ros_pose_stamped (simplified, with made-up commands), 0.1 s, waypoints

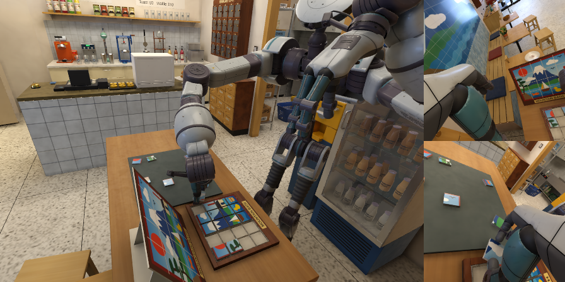R 653 -54 49, 0 -1 -100, -77 -64 1, 22, tips 24 28 134, 25 87 135, 9 55 79. L 648 304 506, 0 1 -100, -100 0 0, 119, tips 22 14 152, 30 -130 154, 6 -130 154. Base. Camera 1091 474 666, -60 -65 -47, -75 66 5
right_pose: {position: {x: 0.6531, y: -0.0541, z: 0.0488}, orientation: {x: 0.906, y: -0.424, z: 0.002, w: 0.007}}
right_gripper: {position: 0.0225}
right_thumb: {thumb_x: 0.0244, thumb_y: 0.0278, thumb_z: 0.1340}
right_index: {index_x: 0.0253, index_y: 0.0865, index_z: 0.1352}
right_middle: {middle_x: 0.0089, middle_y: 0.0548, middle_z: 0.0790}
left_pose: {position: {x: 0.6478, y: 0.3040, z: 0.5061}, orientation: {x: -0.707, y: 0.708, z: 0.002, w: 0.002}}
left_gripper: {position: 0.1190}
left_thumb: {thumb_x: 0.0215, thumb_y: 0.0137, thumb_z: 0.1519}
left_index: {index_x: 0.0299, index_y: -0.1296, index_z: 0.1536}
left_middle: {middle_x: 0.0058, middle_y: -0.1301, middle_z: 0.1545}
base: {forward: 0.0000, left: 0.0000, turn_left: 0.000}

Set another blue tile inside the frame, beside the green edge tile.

right_pose: {position: {x: 0.6612, y: 0.0455, z: 0.0488}, orientation: {x: 0.759, y: -0.651, z: -0.001, w: 0.004}}
right_gripper: {position: 0.0077}
right_thumb: {thumb_x: 0.0253, thumb_y: 0.0407, thumb_z: 0.1298}
right_index: {index_x: 0.0273, index_y: 0.0745, index_z: 0.1305}
right_middle: {middle_x: 0.0089, middle_y: 0.0548, middle_z: 0.0789}
left_pose: {position: {x: 0.6482, y: 0.3044, z: 0.5047}, orientation: {x: -0.707, y: 0.707, z: 0.000, w: 0.000}}
base: {forward: -0.0002, left: 0.0001, turn_left: 0.000}
